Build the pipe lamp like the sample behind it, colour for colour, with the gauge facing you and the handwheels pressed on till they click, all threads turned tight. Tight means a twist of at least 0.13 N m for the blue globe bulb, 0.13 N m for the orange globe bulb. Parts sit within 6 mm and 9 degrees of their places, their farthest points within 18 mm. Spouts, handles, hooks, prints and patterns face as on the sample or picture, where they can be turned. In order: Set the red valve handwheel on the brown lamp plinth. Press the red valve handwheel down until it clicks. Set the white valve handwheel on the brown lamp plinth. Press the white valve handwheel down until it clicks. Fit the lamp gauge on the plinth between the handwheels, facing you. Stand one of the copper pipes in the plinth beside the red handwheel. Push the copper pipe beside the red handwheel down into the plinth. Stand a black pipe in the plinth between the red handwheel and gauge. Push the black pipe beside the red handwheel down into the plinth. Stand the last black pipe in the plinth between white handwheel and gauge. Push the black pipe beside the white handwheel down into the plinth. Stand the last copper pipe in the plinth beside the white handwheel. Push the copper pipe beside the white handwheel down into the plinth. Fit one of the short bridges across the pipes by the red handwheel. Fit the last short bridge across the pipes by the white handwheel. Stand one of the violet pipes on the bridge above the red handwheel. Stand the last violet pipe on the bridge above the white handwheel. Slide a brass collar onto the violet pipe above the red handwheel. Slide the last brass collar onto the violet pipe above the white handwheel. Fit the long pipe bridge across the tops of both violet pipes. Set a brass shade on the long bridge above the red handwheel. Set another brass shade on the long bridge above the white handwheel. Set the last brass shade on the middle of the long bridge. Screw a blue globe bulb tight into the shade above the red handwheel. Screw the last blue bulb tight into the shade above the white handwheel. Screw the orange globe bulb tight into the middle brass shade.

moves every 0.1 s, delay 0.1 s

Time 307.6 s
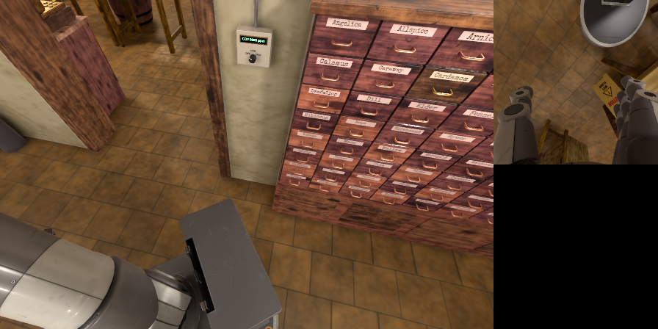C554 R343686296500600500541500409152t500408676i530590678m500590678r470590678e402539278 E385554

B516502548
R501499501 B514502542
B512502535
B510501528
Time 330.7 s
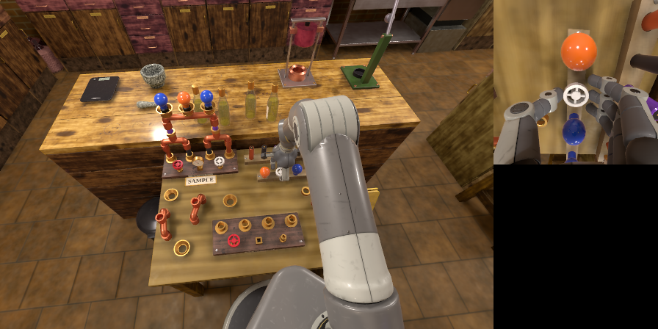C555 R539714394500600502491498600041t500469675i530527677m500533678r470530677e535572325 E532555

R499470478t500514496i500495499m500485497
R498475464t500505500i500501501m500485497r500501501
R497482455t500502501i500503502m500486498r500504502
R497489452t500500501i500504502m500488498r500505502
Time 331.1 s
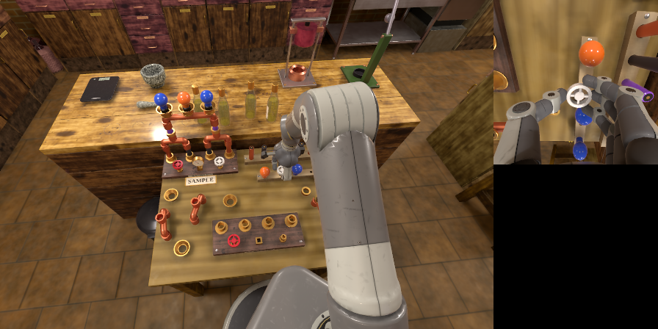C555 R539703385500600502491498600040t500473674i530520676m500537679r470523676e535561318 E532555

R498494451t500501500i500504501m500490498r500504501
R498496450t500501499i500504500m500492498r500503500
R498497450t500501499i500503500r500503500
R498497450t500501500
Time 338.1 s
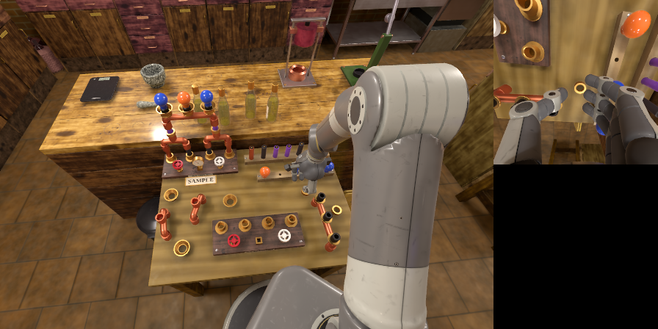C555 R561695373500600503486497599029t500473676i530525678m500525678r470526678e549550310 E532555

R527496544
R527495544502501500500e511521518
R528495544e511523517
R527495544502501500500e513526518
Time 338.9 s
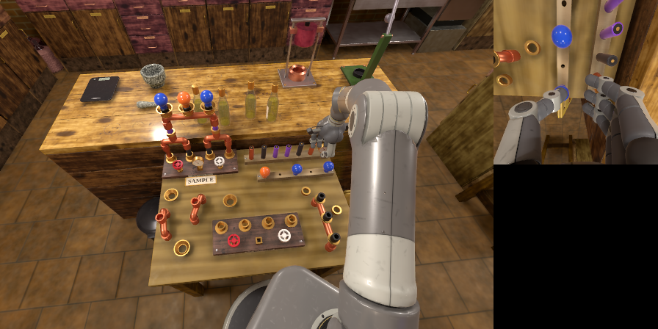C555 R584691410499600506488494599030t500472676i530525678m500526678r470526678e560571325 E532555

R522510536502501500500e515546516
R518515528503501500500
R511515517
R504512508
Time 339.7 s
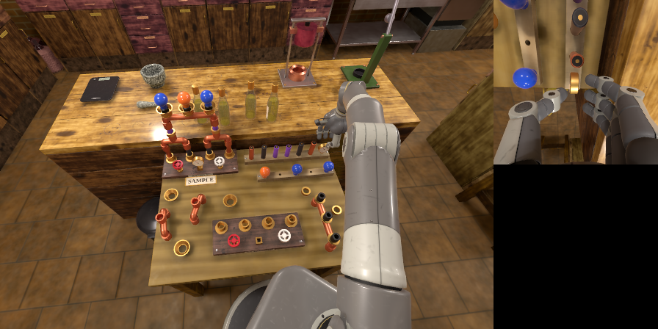C555 R595699427499600508490492599030t500472676i530525678m500526678r470526678e568596333 E532555

R499504500501501500500
R500510500
R500517499
R501522499500501500500
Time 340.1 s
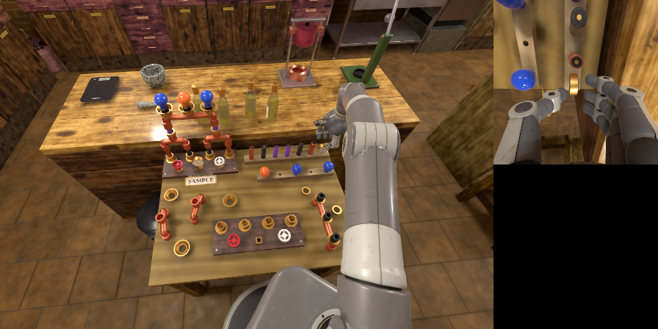C555 R595701428499600509491491599030t500472676i530525678m500526678r470526678e568597333 E532555

R500521500
R500517500
R500513500
R500510500
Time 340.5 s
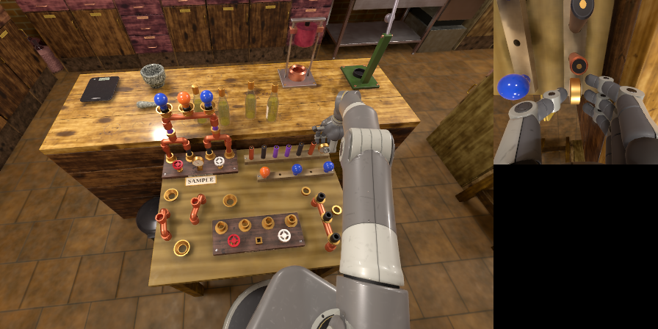C555 R595710427499600509491491599030t500472676i530525678m500526678r470526678e568603334 E532555

hold
R500501500
hold
hold
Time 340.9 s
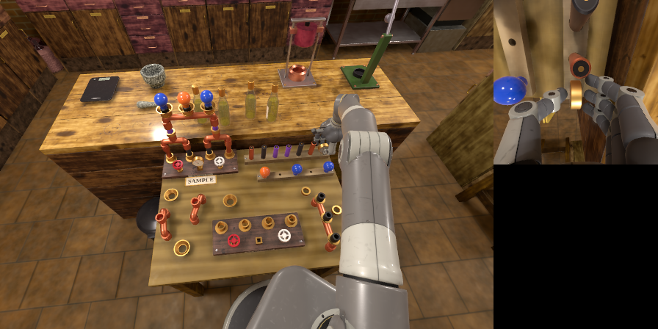C555 R595712428499600509491491599030t500472676i530525678m500526678r470526678e568605334 E532555

Rt500505500i500495500m500495500r500495500
R500499499
Rt500505500i500495500m500495500r500495500
R500500499t500505500i500495500m500495500r500495500
R500501499t500502500i500499500m500499500r500499500
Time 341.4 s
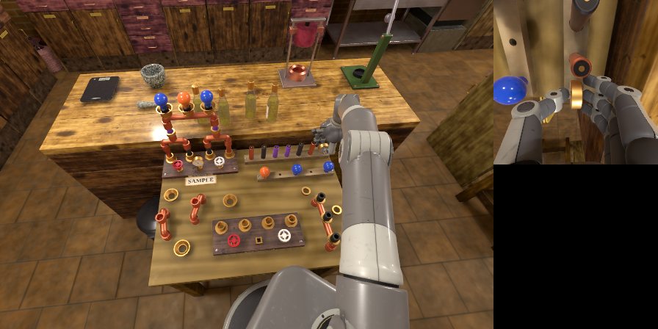C555 R595712427499600509491491599021t500476676i530521678m500521678r470521678e568604334 E532555

R500500499t500507498i500496499m500496499r500496499
R500495499t500517493i500491497m500491497r500491497
R500488500t500525488i500486495m500486495r500487495
R500476500t500522489i500488495
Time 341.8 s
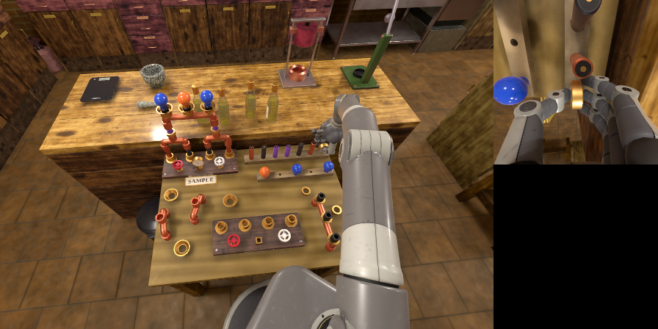C555 R595711427499600509491491599014t500481675i530517678m500519678r470517677e568602334 E532555

R498466498t500520491i500489496r500489496
R493460490t500519492r500490497
R487459482t500518493m500488496
R480466473i500490497r500491497
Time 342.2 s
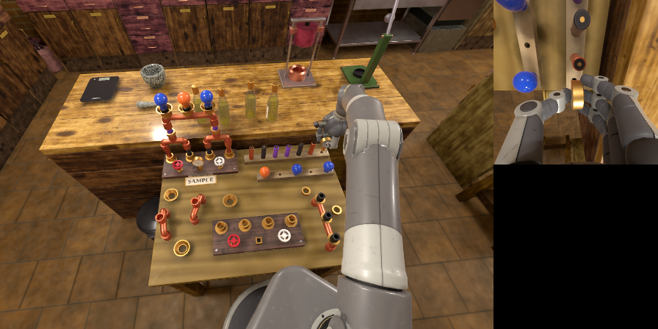C555 R593696424499600510491490599013t500482675i530516677m500519678r470517677e565585330 E532555

R475477466t500517493i500491497m500489496
R471486462t500516493r500492497
R470492460t500515494i500492497m500490496r500493497
R469496459t500514494e480466479
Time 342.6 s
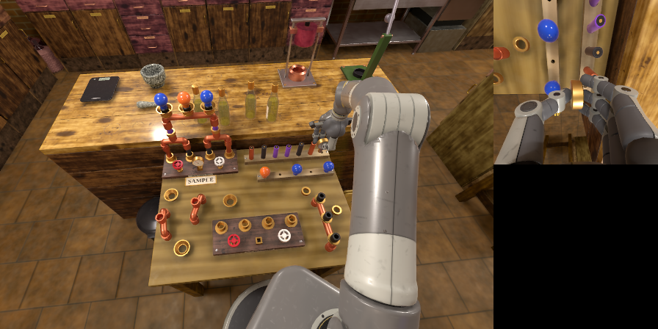C555 R583687411500599510491490599013t500482675i530516678m500519678r470517677e560568323 E532555

R469498458t500513495m500491497e481470480
R469499458i500493497r500493498e484473479
R470500458e485476479
R470500459e485478479
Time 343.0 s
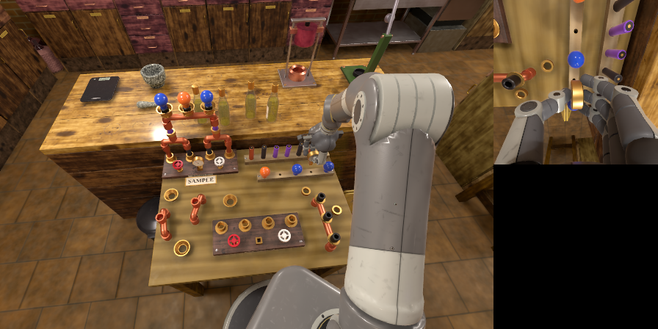C555 R569686393500599510491490599014t500481675i530516678m500519678r470517677e552553313 E532555

R469499459499499500500e485479479
R469499459e485481479
R470499459e485483479
R470500459
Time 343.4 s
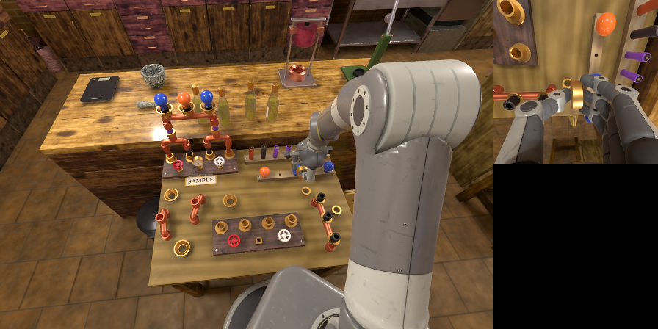C555 R555686374500600510491490599014t500482675i530517677m500519678r470517678e545543303 E532555

R469500459t500512495i500493498r500494498
R469499459
R469499459
R469500459
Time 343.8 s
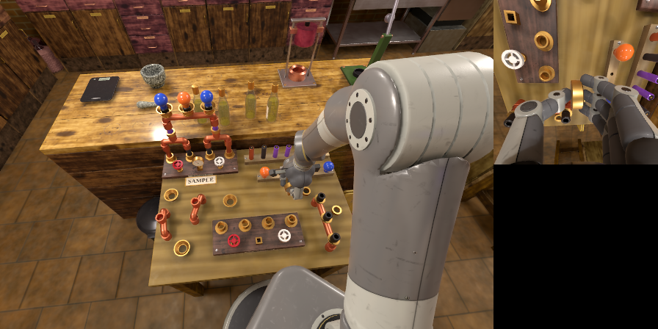C555 R539686354500600510491490599014t500481675i530517678m500519678r470517678e537535290 E532555

R469500459
R470500459
R470501458
R470505459
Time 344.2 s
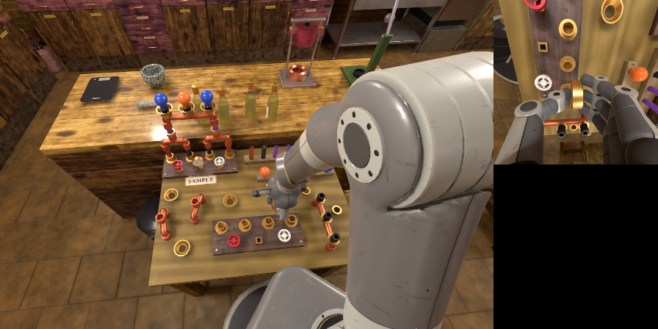C555 R527687338500600510491490599014t500481675i530517678m500519678r470517678e532531283 E532555

R470509461
R475514467
R482518475
R490517485
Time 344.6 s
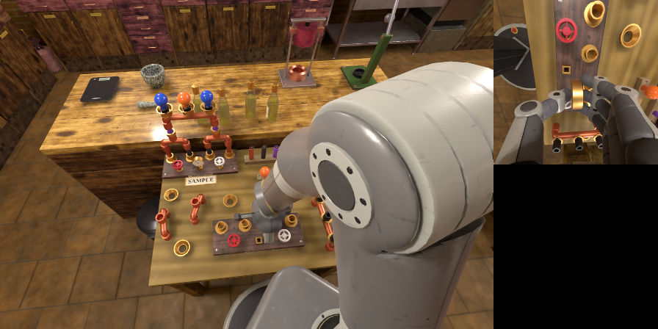C555 R514692320500600510491490599014t500481675i530517678m500519678r470517678e522532278 E532555

R496512494
R498506498
hold
hold
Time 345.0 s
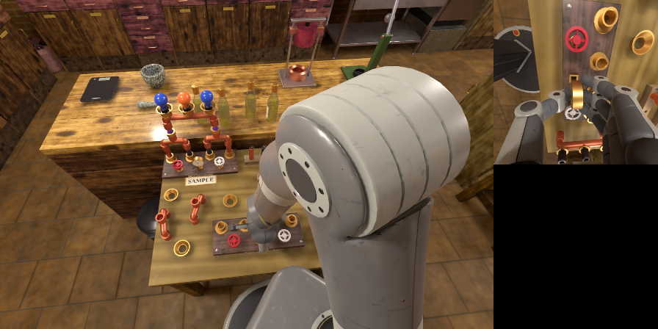C555 R511697316500600509491491599014t500481675i530517678m500519678r470517678e520534281 E532555

hold
hold
R501504501501501501500
R501508501502502501500
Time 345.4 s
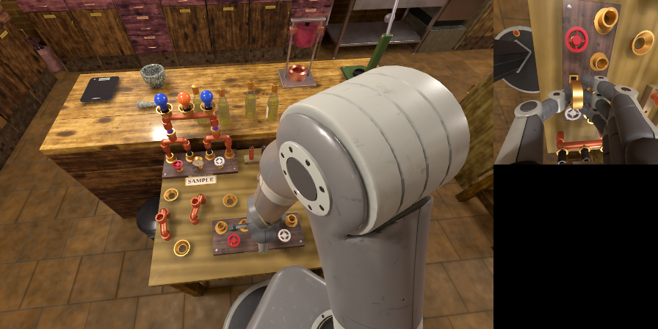C555 R511697317499600509491490599014t500481675i530517678m500519678r470517678e521534282 E532555

R500510501502502501500
R500509500
R500507500
R500506500t500511496
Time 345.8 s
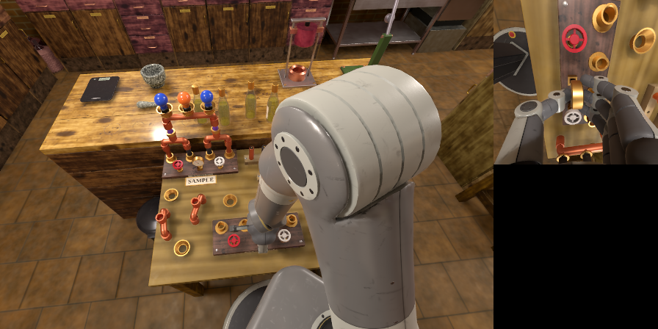C555 R512701317498599512493488599014t500481675i530517678m500519678r470517678e520536285 E532555

hold
hold
hold
hold
